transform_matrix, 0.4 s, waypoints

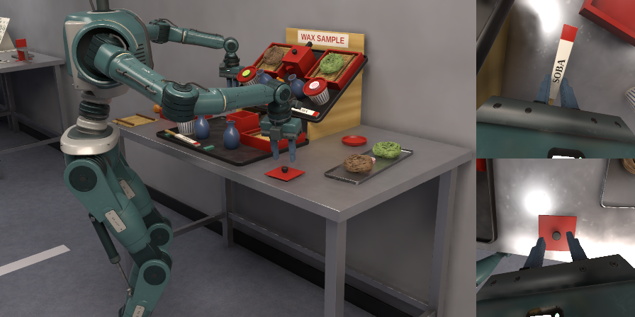R 543 -272 63, 12 17 -98, 83 -55 1, 42. L 466 532 77, 1 0 -100, -71 70 -1, 19. Base. Camera 272 -1805 606, 8 94 -33, 99 -10 -3
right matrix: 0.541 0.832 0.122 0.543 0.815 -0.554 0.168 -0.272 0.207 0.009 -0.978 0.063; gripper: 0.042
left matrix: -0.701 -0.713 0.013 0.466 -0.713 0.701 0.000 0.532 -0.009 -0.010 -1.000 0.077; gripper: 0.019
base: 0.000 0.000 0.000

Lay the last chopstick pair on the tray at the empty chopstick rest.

right matrix: 0.541 0.832 0.122 0.543 0.815 -0.554 0.167 -0.271 0.207 0.009 -0.978 0.063
left matrix: -0.561 -0.828 0.013 0.420 -0.828 0.561 0.000 0.462 -0.007 -0.011 -1.000 0.147; gripper: 0.013
